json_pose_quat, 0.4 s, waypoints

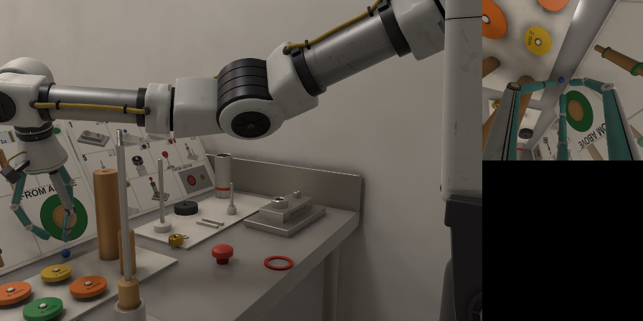R 732 -47 59, 15 -21 -97, 98 -7 16, 32, tips 0 -23 199, 19 11 199, -19 11 199. Base. Camera 1 391 371, 56 -80 -22, -82 -57 0
{"arm": {"position": [0.732, -0.047, 0.059], "rotation": [0.129, 0.730, 0.671, -0.018], "gripper": 0.032, "thumb": [0.000, -0.023, 0.199], "index": [0.019, 0.011, 0.199], "middle": [-0.019, 0.011, 0.199]}, "base": [0.000, 0.000, 0.000]}

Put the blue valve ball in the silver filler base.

{"arm": {"position": [0.734, -0.054, 0.045], "rotation": [0.131, 0.730, 0.671, -0.013], "gripper": 0.023, "thumb": [0.000, -0.017, 0.198], "index": [0.013, 0.008, 0.198], "middle": [-0.013, 0.008, 0.198]}}
